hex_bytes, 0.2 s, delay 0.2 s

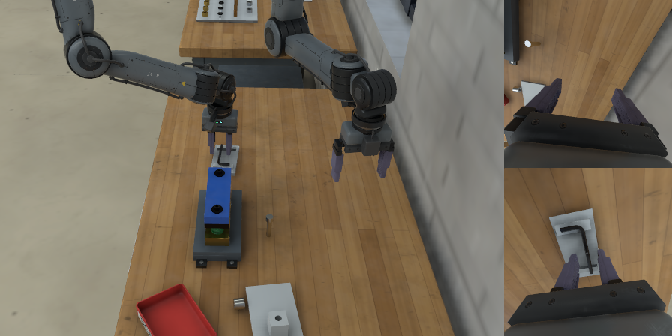R -69 928 1270, 0 100 0, -100 0 7, 36. L 251 751 949, 0 100 0, 99 0 15, 94. Base. Camera 963, 1 62 79, 100 -2 0

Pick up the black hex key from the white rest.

801801804800800800FF7800800800800800800000800800800
